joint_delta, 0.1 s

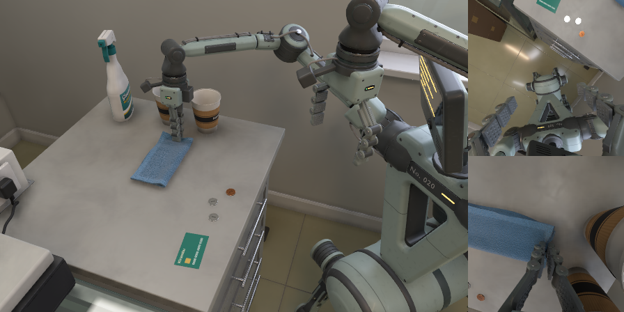R joints -37 128 34 66 125 -90 42, 581 -488 23, 8 8 -99, -67 -73 -11, 5. L joints 160 2 -120 65 -19 106 -127, 404 -42 257, 0 0 -100, 0 -100 0, 116. Torso joints 205. Camera 807 368 690, -33 -68 -65, -90 43 0

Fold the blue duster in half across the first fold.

R495500498500499501499495 L499498500497500501499500
